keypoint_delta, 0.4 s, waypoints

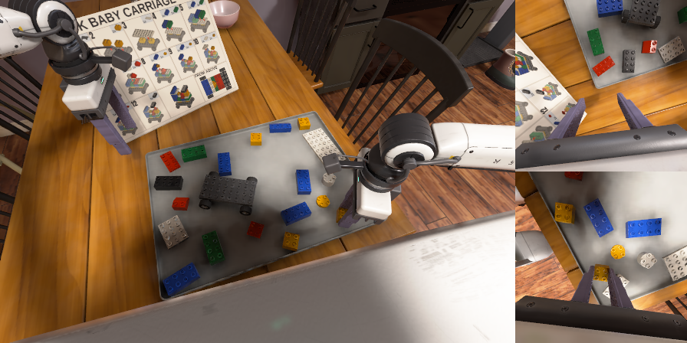R 202 508 211, -1 100 0, 24 0 97, 30. L -315 428 380, 0 100 0, 15 0 -99, 74. Base. Head -14 57. Camera 1290, 0 84 55, 100 0 0

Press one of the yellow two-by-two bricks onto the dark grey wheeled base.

R482470504506500530492500472 L500500500 B500500500
